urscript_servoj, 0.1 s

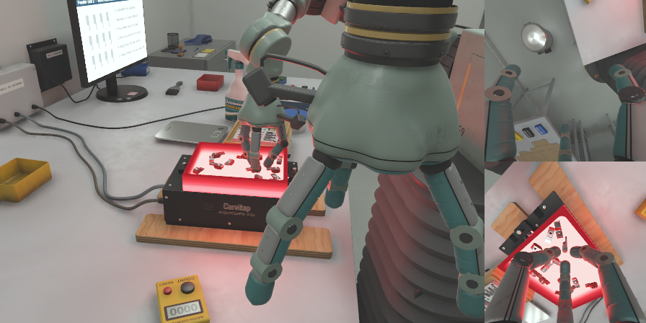R joints 115 22 -116 104 -95 83 -147, 469 -83 164, 0 0 -100, 96 30 0, 18, tips 0 -17 147, 15 9 147, -15 8 147. L joints 135 65 -110 105 -117 135 -100, 399 390 326, 0 0 -100, 0 -100 0, 142, tips 0 82 147, 71 -41 147, -71 -41 147. Torso joints 311. Base. Camera 477 626 517, 4 -89 -45, -100 -5 2
servoj([2.0005, 0.3857, -2.0240, 1.8224, -1.6527, 1.4451, -2.5706]) # right
rq_move(223) # right
set_thumb([0.000, -0.017, 0.147]) # right
set_index([0.015, 0.009, 0.147]) # right
set_middle([-0.015, 0.008, 0.147]) # right
servoj([2.3643, 1.1359, -1.9210, 1.8285, -2.0361, 2.3495, -1.7521]) # left
rq_move(0) # left
set_thumb([0.000, 0.082, 0.147]) # left
set_index([0.071, -0.041, 0.147]) # left
set_middle([-0.071, -0.041, 0.147]) # left
set_torso([0.311])
set_base([0.000, 0.000, 0.0000])

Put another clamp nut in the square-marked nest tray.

servoj([2.0015, 0.3917, -2.0260, 1.8260, -1.6539, 1.4448, -2.5723]) # right
rq_move(222) # right
set_middle([-0.015, 0.009, 0.147]) # right
set_base([0.000, 0.000, -0.0002])
